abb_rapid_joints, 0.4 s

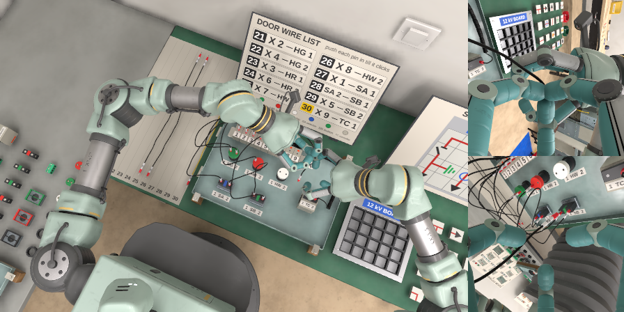R joints 90 59 -77 108 -89 88 -7, 457 -189 262, -1 59 -81, -86 -41 -29, 44, tips 0 -30 133, 26 15 133, -26 15 133. L joints 87 16 -72 96 -96 59 -4, 487 -165 335, 1 -85 -53, 43 -48 77, 0, tips 0 5 133, 6 -5 134, -10 -6 130. Torso joints 387. Base. Camera 191 -98 1196, 24 11 -96, 41 -91 0
T_ROB_R: MoveAbsJ [89.8,59.0,-77.3,108.2,-88.5,88.3,-7.5], vmax, fine, tool0;
T_ROB_R: g_MoveTo 44.1;
T_ROB_R: Set_thumb [0.0,-30.0,132.7];
T_ROB_R: Set_index [26.2,14.6,132.9];
T_ROB_R: Set_middle [-26.1,14.8,132.5];
T_ROB_L: MoveAbsJ [86.7,16.2,-71.7,95.8,-96.0,59.3,-3.9], vmax, fine, tool0;
T_ROB_L: g_MoveTo 0.2;
T_ROB_L: Set_thumb [0.0,5.3,133.3];
T_ROB_L: Set_index [5.8,-5.2,133.7];
T_ROB_L: Set_middle [-9.8,-5.7,130.3];
Set_torso [386.6];
Set_base [0.0,0.0,0.0];

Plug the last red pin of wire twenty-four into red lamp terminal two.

T_ROB_R: MoveAbsJ [86.4,54.3,-79.6,104.0,-88.1,88.9,-7.2], vmax, fine, tool0;
T_ROB_R: g_MoveTo 29.3;
T_ROB_R: Set_thumb [0.0,-21.6,129.7];
T_ROB_R: Set_index [17.0,9.3,128.9];
T_ROB_R: Set_middle [-17.7,9.5,128.5];
T_ROB_L: g_MoveTo 0.0;
T_ROB_L: Set_thumb [0.0,0.5,129.7];
T_ROB_L: Set_index [-0.2,0.0,128.9];
T_ROB_L: Set_middle [-9.3,-5.3,129.9];
Set_base [0.0,0.1,0.0];
